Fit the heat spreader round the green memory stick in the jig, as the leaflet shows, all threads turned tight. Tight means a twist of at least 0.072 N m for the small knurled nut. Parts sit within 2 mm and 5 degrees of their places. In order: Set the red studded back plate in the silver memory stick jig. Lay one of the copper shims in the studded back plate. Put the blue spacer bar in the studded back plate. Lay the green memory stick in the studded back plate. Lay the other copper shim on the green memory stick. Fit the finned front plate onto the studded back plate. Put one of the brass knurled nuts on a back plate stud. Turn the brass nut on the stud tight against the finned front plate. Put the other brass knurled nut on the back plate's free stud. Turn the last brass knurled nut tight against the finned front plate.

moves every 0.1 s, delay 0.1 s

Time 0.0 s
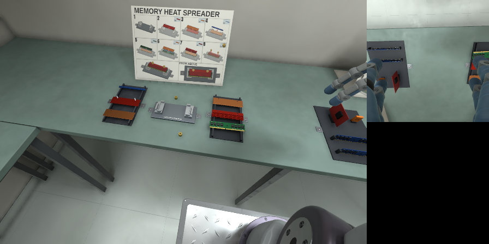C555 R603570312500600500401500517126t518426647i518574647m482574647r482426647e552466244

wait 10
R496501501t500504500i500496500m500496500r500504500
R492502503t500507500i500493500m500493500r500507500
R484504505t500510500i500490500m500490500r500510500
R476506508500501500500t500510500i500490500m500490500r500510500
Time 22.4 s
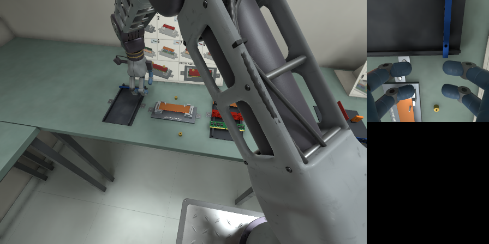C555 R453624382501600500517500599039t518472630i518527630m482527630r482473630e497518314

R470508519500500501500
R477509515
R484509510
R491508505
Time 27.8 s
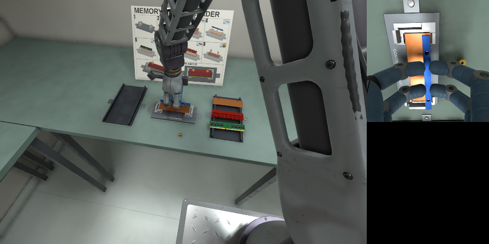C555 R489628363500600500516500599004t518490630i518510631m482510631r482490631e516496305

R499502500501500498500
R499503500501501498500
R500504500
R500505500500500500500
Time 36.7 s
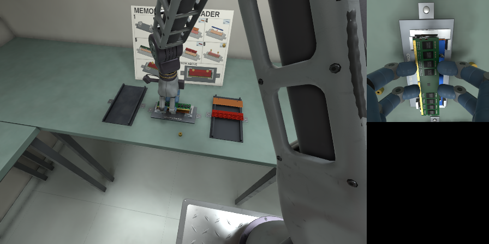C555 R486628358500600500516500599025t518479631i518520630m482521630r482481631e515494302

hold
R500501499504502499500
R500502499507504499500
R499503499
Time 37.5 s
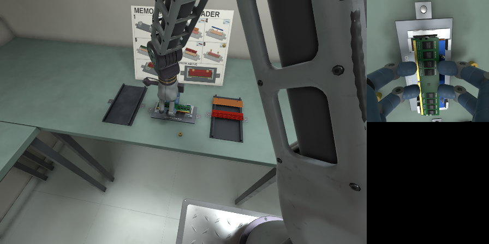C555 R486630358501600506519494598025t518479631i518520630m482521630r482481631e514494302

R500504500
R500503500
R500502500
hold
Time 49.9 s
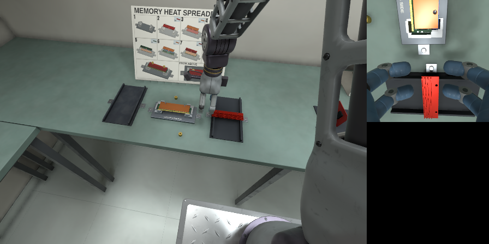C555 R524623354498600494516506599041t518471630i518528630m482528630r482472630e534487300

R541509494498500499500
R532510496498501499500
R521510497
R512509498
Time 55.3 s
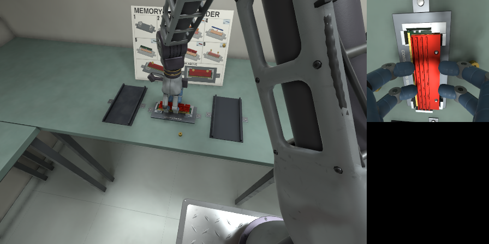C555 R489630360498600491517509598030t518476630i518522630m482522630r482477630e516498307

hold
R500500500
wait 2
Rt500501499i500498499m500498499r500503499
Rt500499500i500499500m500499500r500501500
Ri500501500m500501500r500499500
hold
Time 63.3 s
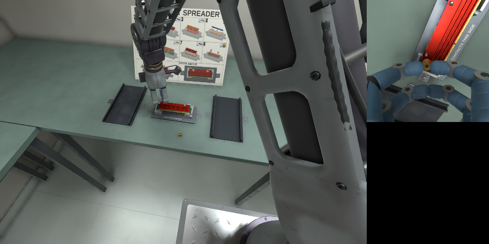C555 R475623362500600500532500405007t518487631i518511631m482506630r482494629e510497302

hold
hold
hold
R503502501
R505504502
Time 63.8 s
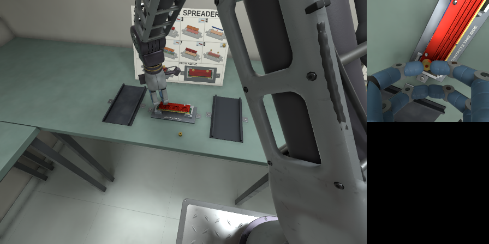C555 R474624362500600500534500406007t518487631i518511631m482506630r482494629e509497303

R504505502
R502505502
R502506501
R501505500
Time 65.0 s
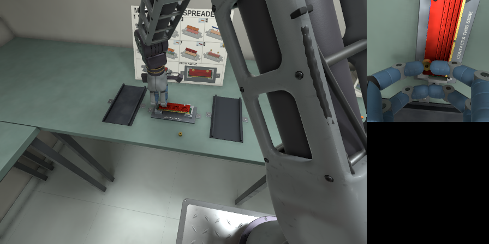C555 R476627365500600500489500401007t518487631i518511631m482506630r482494629e509500306

R505501508500559500500
R506501507500560500500
R508501505500560500500
R509501503500559500500
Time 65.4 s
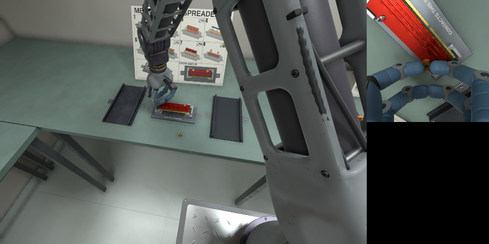C555 R478627368500600500411500454007t518487631i518511631m482506630r482494629e511501307

R509501501500559500500
R509501499500559500500
R509501497500559500500
R508501495500559500500
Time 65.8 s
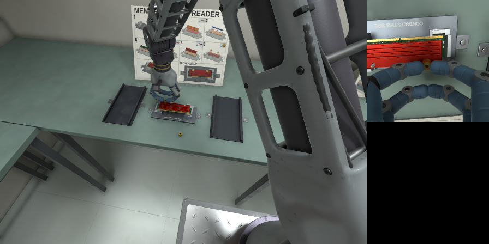C555 R482628369500600500408500540007t518487631i518511631m482506630r482494629e513500308

R507501494500559500500
R505500493500559500500
R503500492500559499500
R501501491500559499500
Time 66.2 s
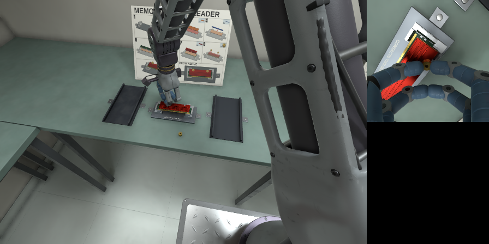C555 R485628366500600500474500596007t518487631i518511631m482506630r482494629e514498306

R499501491500560500500
R498500491500560500500
R496500492500559500500
R494500493500559500500
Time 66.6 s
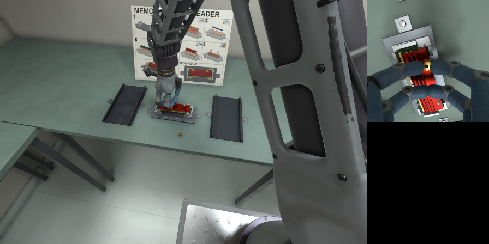C555 R484628363500600500549500587007t518487631i518511631m482506630r482494629e514496305

R492500495500559500500
R491500496499559500500
R491500499499559500500
R491500500500558500500
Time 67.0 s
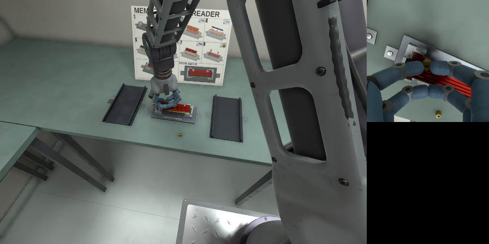C555 R481628360500600500599500517007t518487631i518511631m482506630r482494629e512496303

R492501502500554500500
R493500503500548500500
R495500503500536500500
R497500502500524500500
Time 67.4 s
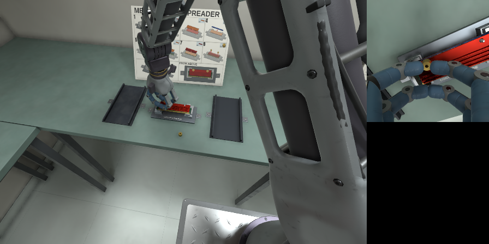C555 R478628361500600500580500440007t518487631i518511631m482506630r482494629e510497304

R499500501500513500500
hold
hold
R500500500500497500500t500505497i500491495m500495497r500505497
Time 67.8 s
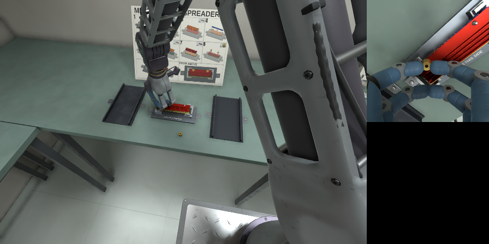C555 R477628361500600500564500423007t518487631i518511631m482506630r482494629e510498304

R501500499500492500500t500502499i500497498m500498499r500502499
R502500498500482500500t500499500i500501500m500501500r500499500
R504501497500470500500
R506500497500456500500t500498500m500501500r500499500
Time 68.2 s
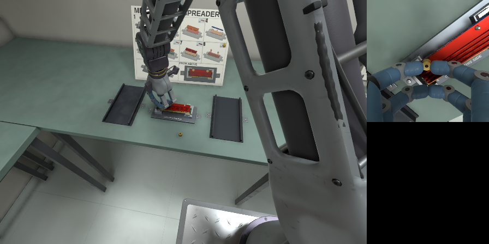C555 R477628361500600500574500433008t518487631i518511631m482506630r482493630e510497304

R508500498500446500500i500502500m500501500r500499500
R509500499500442500500t500496500i500504500m500503500r500497500
R509500501500441500500i500505499m500508500r500492500
R509500503500440500500t500498499
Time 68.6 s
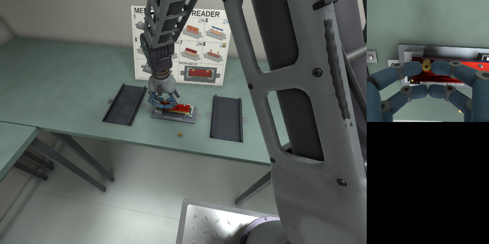C555 R481628360500600500600500502012t518485631i518513631m482508630r482492630e512496303

R508500505500440500500r500494501
R506500506500441500500t500501500m500503501
R505500508500441500500t500501500
R503500509500441500500
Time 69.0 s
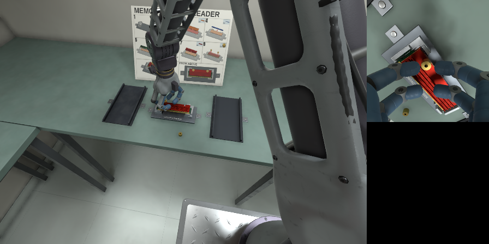C555 R484628362500600500561500579018t518483631i518516630m482515630r482485630e513496304

R501500509500441500500i500499500
R499500509500440500500
R497500509500440501500
R495501507500441501500
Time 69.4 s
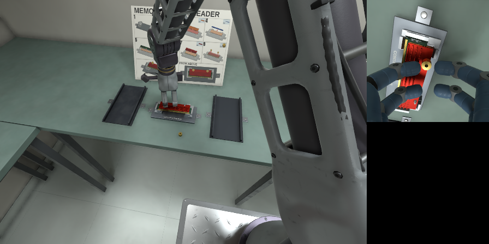C555 R484628366500600500465500594016t518484631i518516630m482516631r482484631e514498307

R494500506500441500500
R493500505500441500500
R492500503500441500500
R491500501501441500500
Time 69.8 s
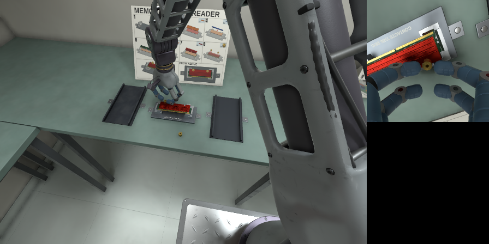C555 R482628369500600500410500543016t518484631i518516630m482516631r482484631e513500308

R491500499500440500500
R491500497500440500500
R492500495500441500500
R494500494500441500500
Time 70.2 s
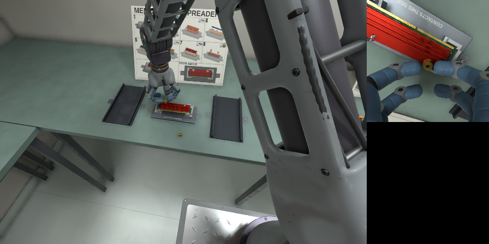C555 R478628368500600500416500446016t518484631i518516630m482516631r482484631e510501307

R495500493500441500500
R496500491500441501500
R498500491500443501500
R500500493500451500500
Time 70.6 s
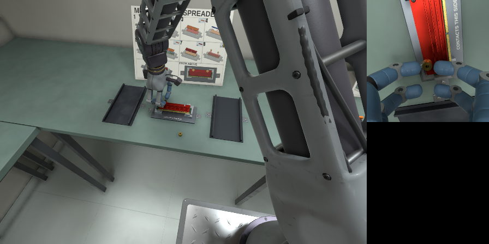C555 R476628365500600500478500403016t518484631i518516630m482516631r482484631e509500306

R501500495500462500500
R501500497500479500500
hold
R500500500500499500500
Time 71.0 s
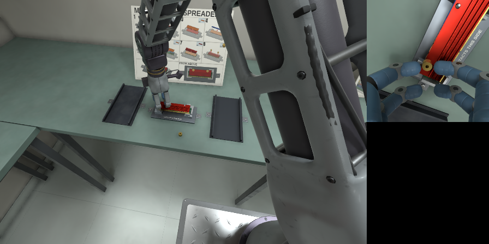C555 R476628363500600500533500406016t518484631i518516630m482516631r482484631e509499305

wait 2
Rt500502500i500499500m500498500r500502500
R500500499t500505500i500495500m500495500r500505500
hold
Rt500504500i500495500m500495500r500505500
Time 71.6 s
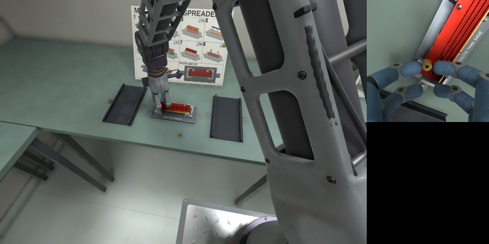C555 R476628363500600500534500406011t518487631i518514630m482513631r482487631e509499305

Rt500499500i500495500m500495500r500505500
Ri500499500m500495500r500505500
Ri500500499m500495500r500505500
Rt500502499i500498499m500499499r500501499
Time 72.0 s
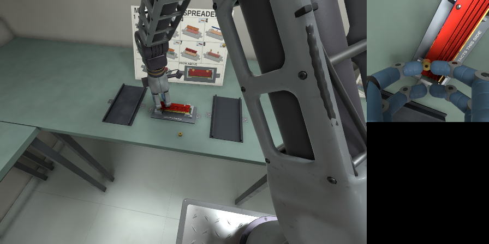C555 R476628363500600500534500406009t518486631i518511631m482508631r482492631e509499305

Rt500505498i500494497m500496497r500504497
Ri500493497m500496496
Rt500505498i500492497m500495497r500505497
R500500500t500506497i500491496m500495497r500505497
Ri500490495m500494497r500506497
Rt500507496m500493496
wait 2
R500500500500502500500
R499501501500509500500
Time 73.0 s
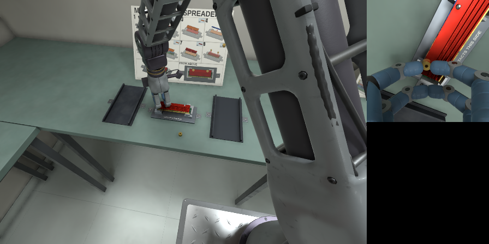C555 R476628363500600500534500406008t518487631i518511631m482506629r482494629e509499304

R499501503500518500500
R499500505500531500500
R500500507500544500500
R501501508500552500500
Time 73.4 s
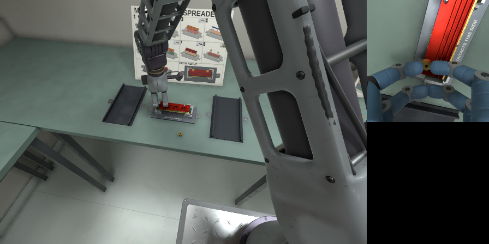C555 R476628364500600500498500400008t518487631i518511631m482506629r482494629e509500305

R503501508500557500500
R505500508500559500500
R506500507500559500500
R507501505500559500500
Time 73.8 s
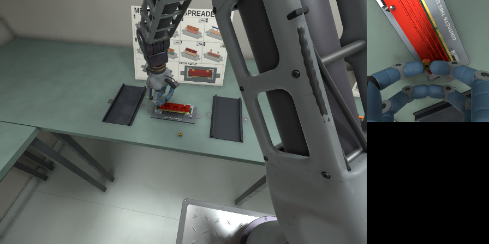C555 R477628367500600500431500428008t518487631i518511631m482506629r482494629e510500307

R508500503500559500500
R509500501500559500500
R509500499500559500500
R509500497500559500500
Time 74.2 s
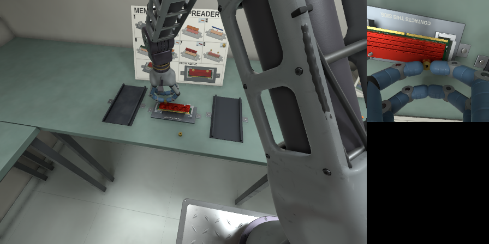C555 R480628369500600500400500508008t518487631i518511631m482506629r482494629e512500308

R508500495499559500500
R507500494499560500500
R505500492500560499500
R503500491500559499500
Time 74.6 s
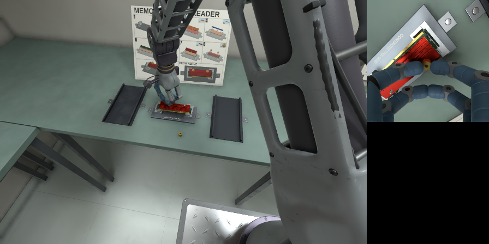C555 R484628367499600500444500583008t518487631i518511631m482506629r482494629e514499307

R501500491500559500500
R499500491500559500500
R497500491500559500500
R496500492500559500500i500489493r500506496
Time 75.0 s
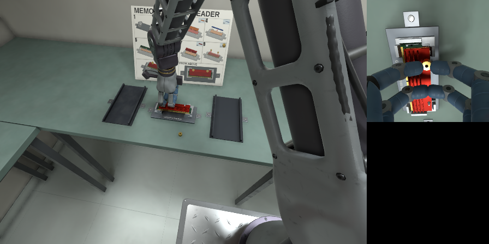C555 R484628363500600500540500592008t518487631i518511631m482506629r482494629e514496304

R494500493500559500500
R492500495500559500500
R491500496500559500500
R491500498499560500500
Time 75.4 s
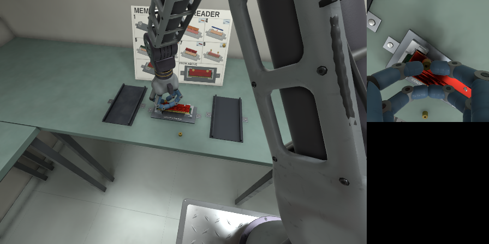C555 R482628360500600500596500527008t518487631i518511631m482506629r482494629e512496303

R491500500499559500500
R492500502500554500500
R493500503500547500500
R495500503500536500500
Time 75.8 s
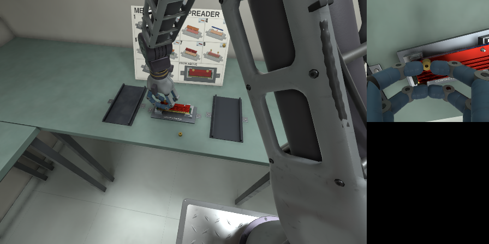C555 R478628360500600500589500454008t518487631i518511631m482506629r482494629e511497303

R497500502500525500500
R499500501500513500500
hold
R500500500
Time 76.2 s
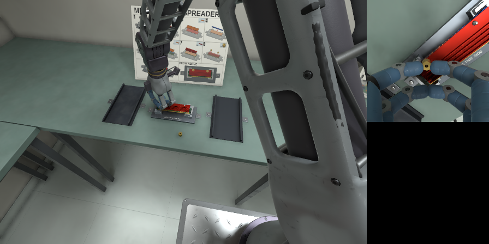C555 R477628361500600500564500423008t518487631i518511631m482506629r482494629e510498304

hold
Rt500505497i500492495m500495497r500505497
R500500499500497500500t500502499i500497498m500498499r500502499
R501500499500492500500t500499500i500501500m500501500r500499500
R502500498500481500500
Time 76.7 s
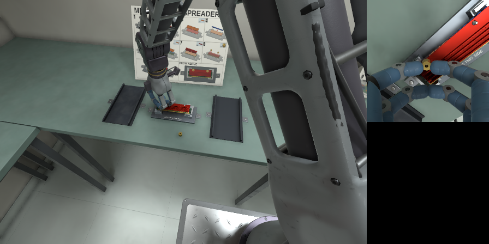C555 R477628361500600500565500424008t518487631i518511631m482506629r482494629e510498304

R504500497500469500500t500498500i500502500m500501500r500499500
R506500497500456500500m500501500r500498500
R508500498500447500500t500496500i500505500m500507501r500493501
R509500499500442500500t500498500m500508501r500492501
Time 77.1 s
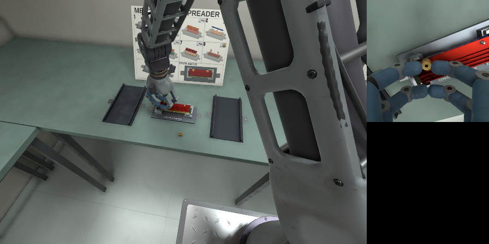C555 R479628360500600500592500460011t518485631i518512631m482508630r482492630e511497303

R509500501500441500500
R509500503500441501500t500501499i500501499
R508500505500440501500m500502500
R506500506501440500500
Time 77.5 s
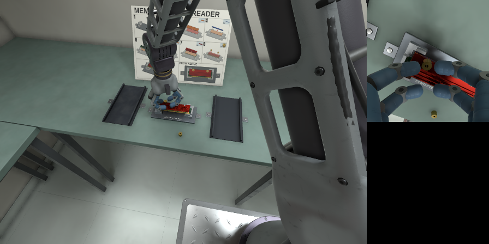C555 R483628361500600500584500554017t518484631i518516631m482515631r482485631e513496304

R504500507501441500500
R503500509500441500500
R502500509500441500500
R499500509500441500500
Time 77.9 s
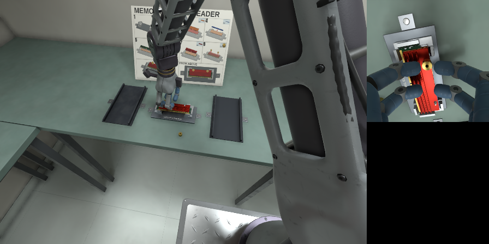C555 R485628364500600500521500598016t518484630i518516630m482516631r482484631e514497305

R497500509500441500500
R496500508500440500500
R494500506500440500500
R492500505500441500500
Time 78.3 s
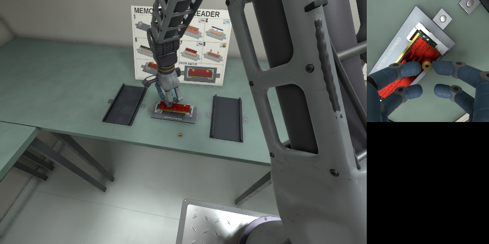C555 R483628368500600500429500570016t518484630i518516630m482516631r482484631e513499307

R491500503500441500500
R491500501500441500500
R491500499500441500500
R491500497500440500500
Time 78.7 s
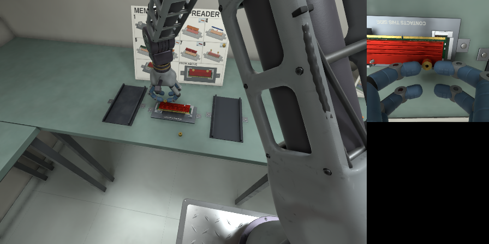C555 R480628369500600500400500500016t518484630i518516630m482516631r482484631e511500308

R492500495500440501500
R494500494500441501500
R496500493500441500500
R497500491500441500500
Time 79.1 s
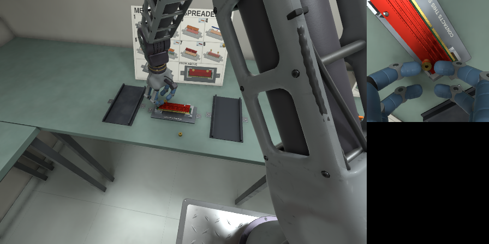C555 R476628367500600500447500415016t518484630i518516630m482516631r482484631e510500306

R498500491500443500500
R500500493501451500500
R501500495500462500500
R501500496500479500500
